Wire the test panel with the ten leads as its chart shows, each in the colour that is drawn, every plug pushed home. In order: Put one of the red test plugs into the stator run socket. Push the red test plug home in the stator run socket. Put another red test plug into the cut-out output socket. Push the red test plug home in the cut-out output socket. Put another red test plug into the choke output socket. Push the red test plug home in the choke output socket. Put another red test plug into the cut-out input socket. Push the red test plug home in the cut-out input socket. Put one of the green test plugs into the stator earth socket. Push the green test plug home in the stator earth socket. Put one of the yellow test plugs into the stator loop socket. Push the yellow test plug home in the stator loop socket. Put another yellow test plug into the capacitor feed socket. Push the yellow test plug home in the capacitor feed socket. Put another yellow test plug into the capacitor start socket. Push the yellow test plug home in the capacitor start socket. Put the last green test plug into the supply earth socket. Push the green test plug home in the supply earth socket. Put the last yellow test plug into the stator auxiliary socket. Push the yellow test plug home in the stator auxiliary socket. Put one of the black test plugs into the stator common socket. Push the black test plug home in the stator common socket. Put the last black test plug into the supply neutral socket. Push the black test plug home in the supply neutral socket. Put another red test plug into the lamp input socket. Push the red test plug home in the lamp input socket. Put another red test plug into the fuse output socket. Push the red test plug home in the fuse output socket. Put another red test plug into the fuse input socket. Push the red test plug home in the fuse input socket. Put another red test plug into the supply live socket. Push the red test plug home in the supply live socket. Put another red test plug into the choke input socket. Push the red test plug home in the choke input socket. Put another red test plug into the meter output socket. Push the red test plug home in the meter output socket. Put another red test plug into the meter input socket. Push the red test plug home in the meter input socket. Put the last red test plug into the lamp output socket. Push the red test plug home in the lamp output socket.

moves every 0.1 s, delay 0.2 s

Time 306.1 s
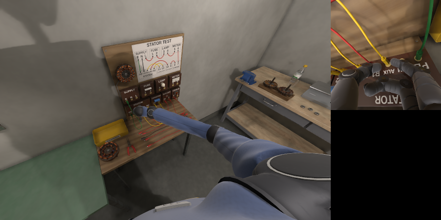C546 R443700441482570569402488486000t500476672i515522678m485475620e575654347 E480545

Rt500504498i500497500
Ri500498500
hold
hold
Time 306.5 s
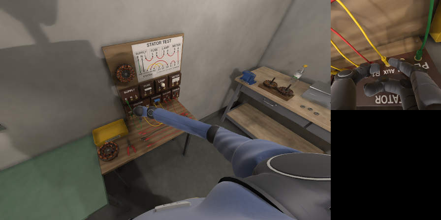C546 R443700441482570569402488486000t500476669i515515678m485475620e575654347 E480545

R502500494
R504502489501501500500
R505506489502501501500
R504508493
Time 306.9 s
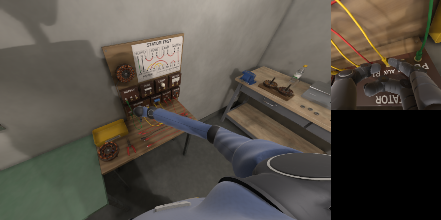C546 R444700440482570569402488486000t500476669i515515678m485475620e575654346 E480545

R503505496
R500501498
hold
hold
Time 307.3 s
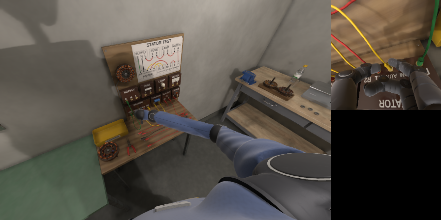C546 R445703437482568571402487487000t500476669i515515678m485475620e579653347 E480545

hold
hold
R499500499
hold
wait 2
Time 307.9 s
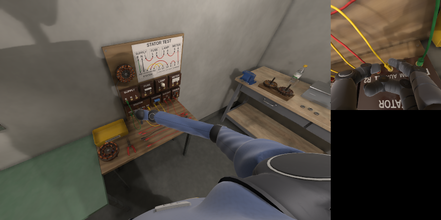C546 R445703438482569571402487487000t500476669i515515678m485475620e579653347 E480545

Rt500513499i500485493
hold
hold
Rt500505499i500493495
